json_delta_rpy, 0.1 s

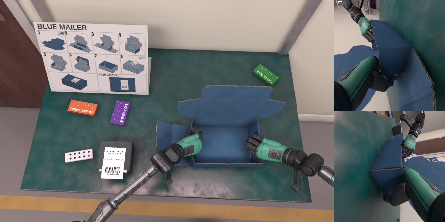R 532 -127 808, 63 11 -77, 0 99 14, 30, tips 15 24 124, 21 70 125, 4 69 125, -13 70 121, -28 72 109. L 554 129 824, 74 1 -67, -2 100 0, 4, tips 11 -35 124, 17 -53 123, 5 -54 123, -12 -56 120, -27 -52 109. Base. Camera 210 210 1848, 40 1 -91, 2 -100 0

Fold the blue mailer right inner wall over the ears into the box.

{"left": {"position": {"x": -1.0, "y": 0.5, "z": 14.0}, "rotation": {"roll": -0.5, "pitch": 1.4, "yaw": -0.1}, "grip": 0.27, "thumb": {"thumb_x": 1.6, "thumb_y": 6.6, "thumb_z": 0.0}, "index": {"index_x": 1.3, "index_y": -6.7, "index_z": 0.5}, "middle": {"middle_x": 0.0, "middle_y": -6.0, "middle_z": 0.5}, "ring": {"ring_x": 0.0, "ring_y": -5.6, "ring_z": 0.1}, "little": {"little_x": 1.3, "little_y": -10.5, "little_z": -1.0}}}
